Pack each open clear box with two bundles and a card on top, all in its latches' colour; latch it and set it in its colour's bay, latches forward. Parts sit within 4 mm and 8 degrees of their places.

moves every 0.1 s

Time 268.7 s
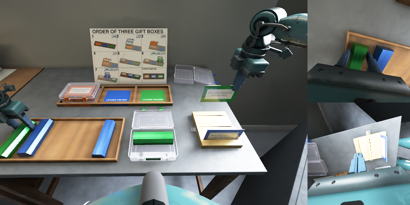C543 R576578353500600500501500400001e613523289 L370616335500600500600500502049e370543262 E500543

hold
L500500500500500501496
hold
L500500500500499500496
hold
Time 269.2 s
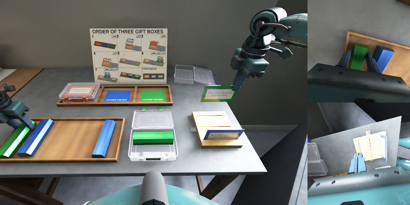C543 R576578353500600500501500400001e613523289 L370616335500600501600500503045e370543262 E500543

L500500500500500500496
hold
L500500500500500500505
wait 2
L500484500
L501468499
L505460499500501500500
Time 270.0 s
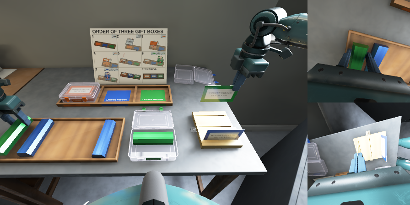C543 R576578353500600500501500400001e613523289 L370608335500600501600500503044e370542261 E500543

L512463497500503500500
L529475495500509499500
L545489493501515499500
L554497492501518499500
Re500501500 L556500492501518498500e501497503
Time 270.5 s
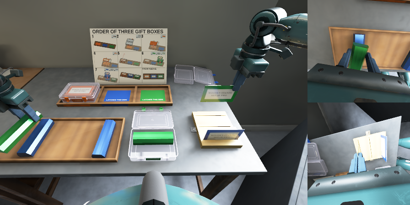C543 R576578353500600500501500400001e613523289 L387599333501600502599500484044e369540259 E500543

L557501492501518498500
L557500491501518498500
L557500491501518498500
L556500492501518498500
L556501492501518499500
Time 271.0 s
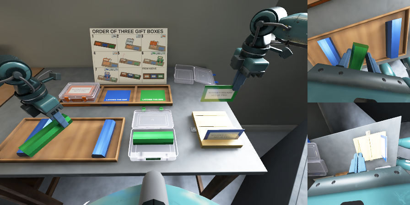C543 R576577353501600500501500400001e613523289 L420599328505600504586497449044e371539265 E500543

L556501491502518499500e512498525
L556500491502518498500e514497527
L556499491501517498500e518497531
L556500491501517498500e520499532
L555500491501518498500e525499534
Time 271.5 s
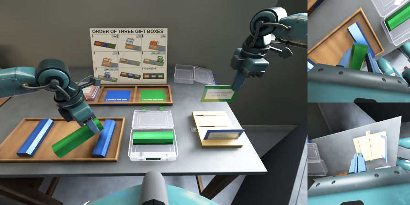C543 R576578353501600500501500400001e613523289 L450599323509599504565497424044e380538280 E500543

L556500491501518498500
L556500491502518499500
L557500490502518499500
L556499490501517498500
L556500491501517498500e543500530
